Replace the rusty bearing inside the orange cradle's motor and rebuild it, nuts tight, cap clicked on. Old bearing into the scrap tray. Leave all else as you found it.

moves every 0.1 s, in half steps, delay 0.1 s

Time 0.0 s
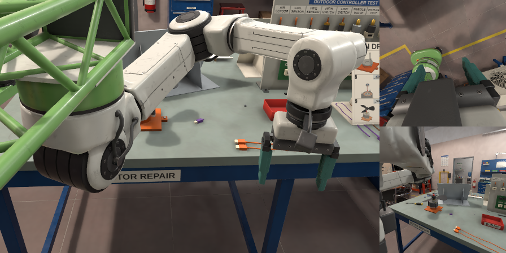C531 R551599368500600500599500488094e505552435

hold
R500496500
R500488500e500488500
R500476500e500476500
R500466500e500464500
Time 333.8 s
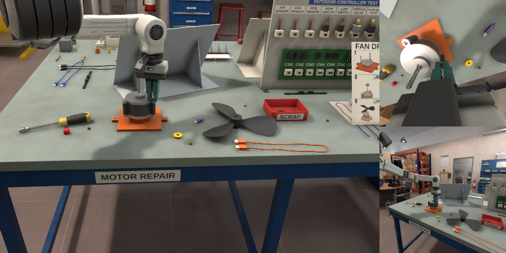C531 R474625503500600499599500486010e400557467

hold
R500502500500502500510
R500502500500500500509
hold
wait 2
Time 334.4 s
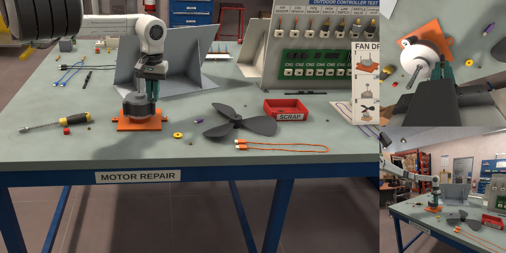C531 R474625503500600499599500485018e400557467

hold
R500498500
R500478500
R501456499
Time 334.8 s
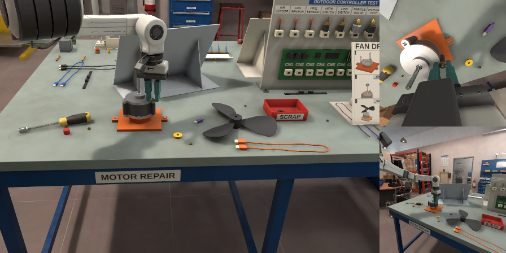C531 R474625503500600499599500485019e400557467

R510454490500494500500
R522466479500484500500
R538486464500474500500
R549504456500468500500e528512509
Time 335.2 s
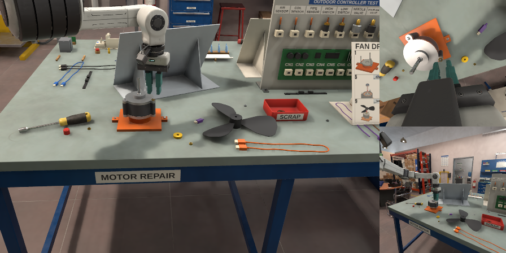C531 R476617501500600500600500491019e400555468

R553520452500466500500
R555526450500464500500
R553532449500464500500
R553536452500464500500
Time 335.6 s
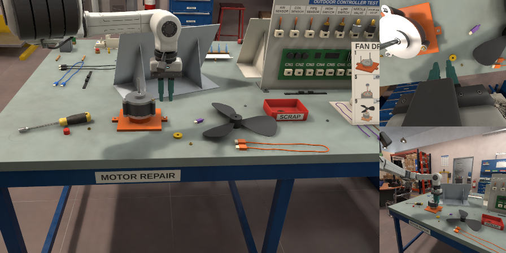C531 R488621490500600500598500519019e409561470

R553542452500464500500e544538500
R552546450500464500500e545538498
R551550452500466500500
R548554457500468500500
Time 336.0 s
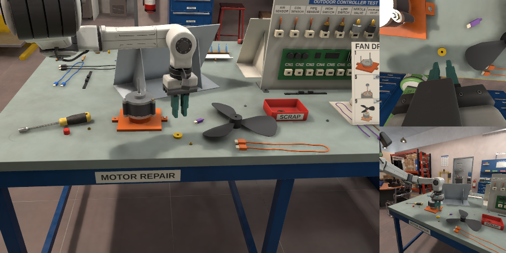C531 R500630479500600500590500544019e419570469

R537552467500476500500
R525544476500484500500
R513532488500490500500
R506520494
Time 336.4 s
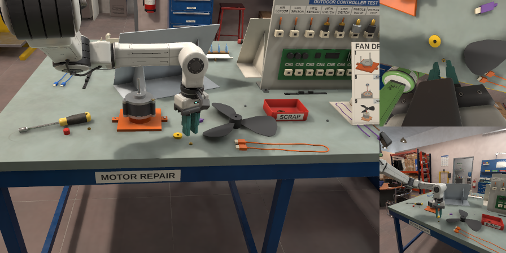C531 R506640473499600500582501557019e424576467

R501510499
hold
hold
hold
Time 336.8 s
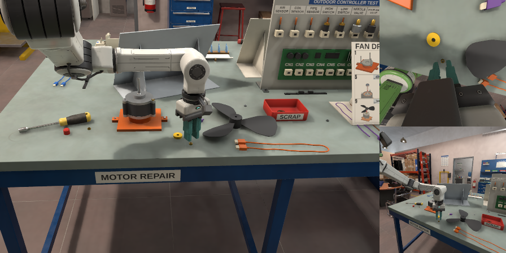C531 R507643473499600500581500558019e425578466

R499512501e497500500
R497524503e497504497
R499528501e499510493
R500524500e499510493
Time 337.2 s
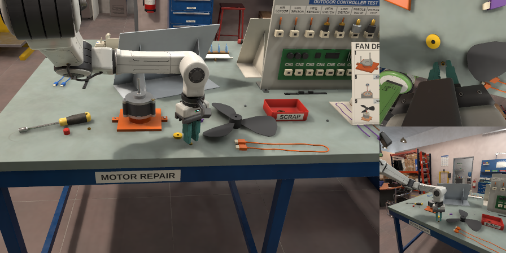C531 R507647473499600500581500558019e425579465

R500514500e499506496
R500504500501500499500e499502499
R500500500e497500500
hold
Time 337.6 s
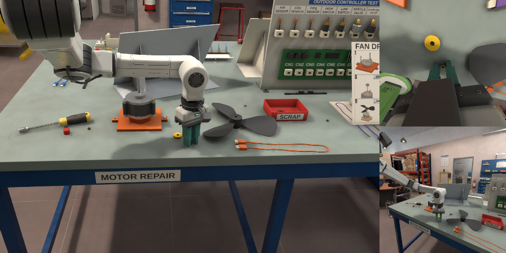C531 R507649473500600500581500558019e425580465

hold
R500498500500500500481
hold
hold
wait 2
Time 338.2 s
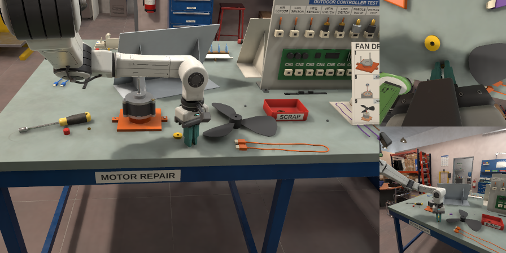C531 R507649473500600500581500558009e425580465

hold
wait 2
R500482500
R497462500
R483442508
